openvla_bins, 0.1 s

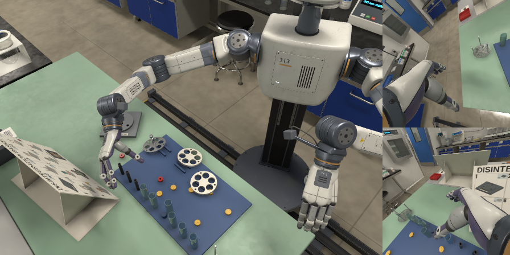R -198 138 968, 60 79 15, -62 57 -54, 96, tips 15 -12 123, 21 106 124, 4 106 125, -13 107 122, -28 104 102. L 308 211 837, 6 67 74, 36 -70 61, 96, tips 15 12 123, 21 -106 124, 4 -106 125, -13 -107 122, -28 -104 102. Base. Camera 1008, -6 -67 -74

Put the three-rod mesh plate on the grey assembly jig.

148 144 111 128 127 122 255 128 128 128 128 128 128 128 128 128 128 128 128 128 128 128 128 128 128 128 128 128 255 128 128 128 128 128 128 128 128 128 128 128 128 128 128 128 128 128 128
